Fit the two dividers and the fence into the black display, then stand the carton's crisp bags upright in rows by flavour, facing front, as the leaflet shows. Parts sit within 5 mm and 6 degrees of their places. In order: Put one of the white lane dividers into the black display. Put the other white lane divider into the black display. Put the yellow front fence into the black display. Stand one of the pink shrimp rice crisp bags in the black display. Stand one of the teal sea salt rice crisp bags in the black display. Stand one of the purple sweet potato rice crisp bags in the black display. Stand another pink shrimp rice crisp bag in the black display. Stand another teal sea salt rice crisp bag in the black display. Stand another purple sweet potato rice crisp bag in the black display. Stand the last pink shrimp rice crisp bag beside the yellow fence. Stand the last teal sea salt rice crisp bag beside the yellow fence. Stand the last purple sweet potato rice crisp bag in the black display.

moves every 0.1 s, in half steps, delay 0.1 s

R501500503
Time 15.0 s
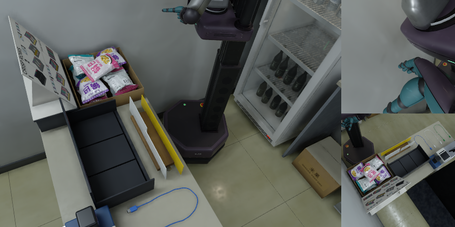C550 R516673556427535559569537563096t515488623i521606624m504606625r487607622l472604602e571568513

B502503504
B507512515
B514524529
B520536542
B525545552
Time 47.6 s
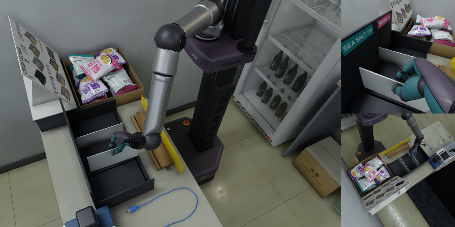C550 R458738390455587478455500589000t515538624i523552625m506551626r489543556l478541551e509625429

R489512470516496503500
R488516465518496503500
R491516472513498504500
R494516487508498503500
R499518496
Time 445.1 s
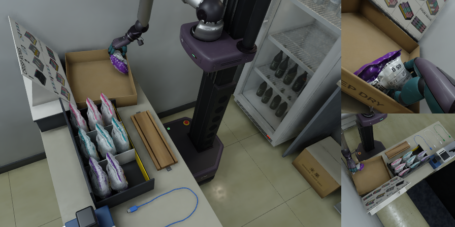C550 R443749552482598497407482468031t516526624i520575626m504570625r488570622l473569610e492617562

Rt499508498i501494499r500499500
Rt499508499
hold
Rt500511498i500493499
Rt500513497
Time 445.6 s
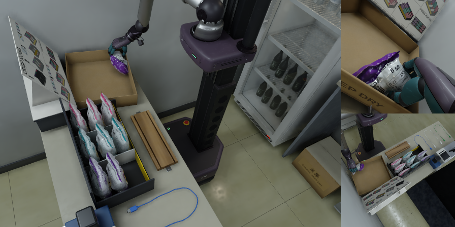C550 R443749552481598497407481468035t516523625i521575626m504571625r488571622l473569610e492617562

Rt500511498i500494499
Rt500509498m500498500
Ri500495499
Rt499508498m500499500
Rt499508498i501496499
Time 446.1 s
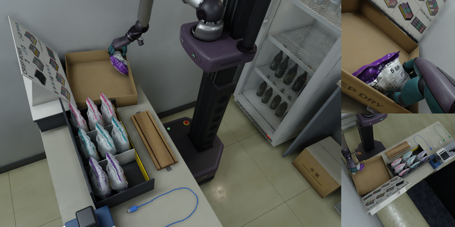C550 R443749552481598497407481468035t516523625i520575626m504571626r487571622l473569610e492617562

hold
Rt500511498i501494499m500498499
Rt500516497i500492499m500496499r500498499
Rt500521495i500489498m500495498r500497499
Rt500521494i500488498m500494498
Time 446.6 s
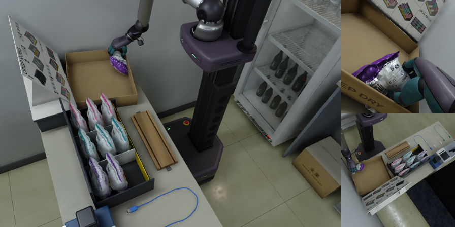C550 R442748552481598497407481468034t517524625i521575626m504571626r487570622l473569610e492617562

Rt499517495i500490498m500496498r500498500
Rt499512497i500493499m500497499r500499500
Rt498508498i500494499m500498499
Rt498507499i501495500
hold
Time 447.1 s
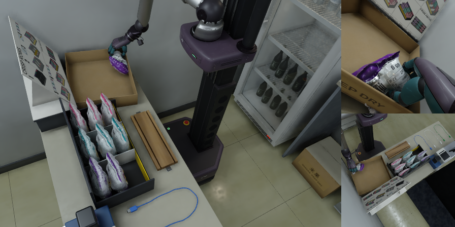C550 R442748552482598497407482468034t518524625i520575626m504571626r487570622l473569610e492616562

Rt498510498i501493499
Rt498510498i500493499
Rt498509498i500494499m501498499
Rt498508498i500495499
Rt497507498
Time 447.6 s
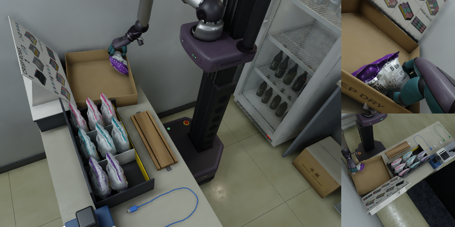C550 R442749552482598497407482468036t518523625i520575626m504571626r487570622l473569610e492617562

Rt497507499i501495499m500498499
Rt498510498i500494499
Rt498515497i500491499m500496499r500498500
Rt499519495i500489498m500495498
Rt498518496i500490498
